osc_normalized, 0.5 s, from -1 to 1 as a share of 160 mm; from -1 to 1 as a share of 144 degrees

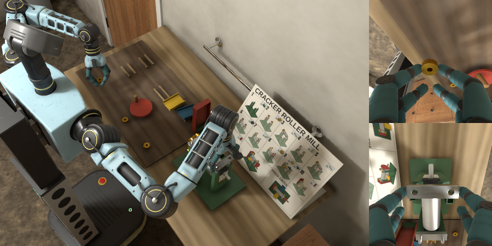R 347 -505 1029, -1 -5 -100, -99 16 0, 79, tips 19 -44 133, 19 51 131, -19 55 132, -19 -54 131. L 311 150 932, -21 -27 -94, 79 -61 0, 22, tips 19 18 131, 19 -20 131, -19 -11 129, -19 12 129. Base. Camera -172 -849 2119, 40 40 -82, 70 -71 -1

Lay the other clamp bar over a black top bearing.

[0.021, 0.012, -0.104, -0.001, -0.003, 0.002, -0.14, 0.000, 0.000, 0.000, 0.000, 0.000, 0.000, 0.000, 0.000, 0.000, 0.000, 0.000, 0.000, 0.000, 0.000, 0.000, 0.000, 0.000, 0.000, 0.88, 0.000, 0.000, 0.000, 0.000, 0.000, 0.000, 0.000, 0.000, 0.000, 0.000, 0.000, 0.000, 0.000, 0.000, 0.000]
